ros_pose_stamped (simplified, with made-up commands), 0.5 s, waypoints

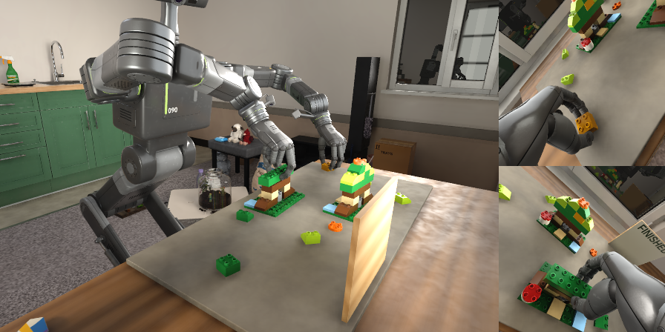R 457 -4 837, -4 0 -100, 100 2 -4, 26, tips 15 27 124, 24 67 125, 7 67 125, -10 43 56, -22 42 51. L 455 341 773, 0 0 -100, -92 40 0, 30, tips 15 -24 124, 24 -69 125, 6 -69 125, -10 -40 66, -22 -40 59. Base. Camera 880 -691 1117, -57 76 -31, 80 60 1
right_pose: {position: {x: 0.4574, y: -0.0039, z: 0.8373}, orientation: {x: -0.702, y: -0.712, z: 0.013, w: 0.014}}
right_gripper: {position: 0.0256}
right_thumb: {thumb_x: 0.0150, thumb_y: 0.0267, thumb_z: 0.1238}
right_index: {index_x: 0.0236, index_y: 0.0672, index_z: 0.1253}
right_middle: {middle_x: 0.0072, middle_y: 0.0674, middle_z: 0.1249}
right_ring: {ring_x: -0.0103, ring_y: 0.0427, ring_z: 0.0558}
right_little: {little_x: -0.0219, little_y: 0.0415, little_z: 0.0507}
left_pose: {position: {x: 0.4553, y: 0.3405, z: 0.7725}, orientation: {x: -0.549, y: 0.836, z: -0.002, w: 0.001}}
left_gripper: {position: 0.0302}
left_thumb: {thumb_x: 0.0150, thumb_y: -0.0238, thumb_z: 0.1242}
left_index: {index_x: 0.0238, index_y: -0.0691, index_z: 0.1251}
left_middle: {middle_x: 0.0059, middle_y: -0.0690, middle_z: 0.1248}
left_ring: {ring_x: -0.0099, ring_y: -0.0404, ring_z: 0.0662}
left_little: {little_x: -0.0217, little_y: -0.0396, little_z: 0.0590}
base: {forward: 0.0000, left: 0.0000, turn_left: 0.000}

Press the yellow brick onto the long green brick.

right_pose: {position: {x: 0.4567, y: -0.0050, z: 0.8296}, orientation: {x: -0.702, y: -0.712, z: 0.015, w: 0.014}}
right_gripper: {position: 0.0107}
right_thumb: {thumb_x: 0.0188, thumb_y: 0.0578, thumb_z: 0.1115}
right_index: {index_x: 0.0215, index_y: 0.0506, index_z: 0.1201}
right_middle: {middle_x: 0.0060, middle_y: 0.0518, middle_z: 0.1187}
right_ring: {ring_x: -0.0101, ring_y: 0.0421, ring_z: 0.0560}
right_little: {little_x: -0.0212, little_y: 0.0406, little_z: 0.0512}
left_pose: {position: {x: 0.4553, y: 0.3408, z: 0.7721}, orientation: {x: -0.549, y: 0.836, z: -0.001, w: 0.000}}
left_gripper: {position: 0.0109}
left_thumb: {thumb_x: 0.0189, thumb_y: -0.0578, thumb_z: 0.1113}
left_index: {index_x: 0.0218, index_y: -0.0533, index_z: 0.1203}
left_middle: {middle_x: 0.0060, middle_y: -0.0540, middle_z: 0.1188}
left_ring: {ring_x: -0.0099, ring_y: -0.0404, ring_z: 0.0632}
left_little: {little_x: -0.0207, little_y: -0.0396, little_z: 0.0569}
base: {forward: 0.0000, left: -0.0001, turn_left: 0.000}
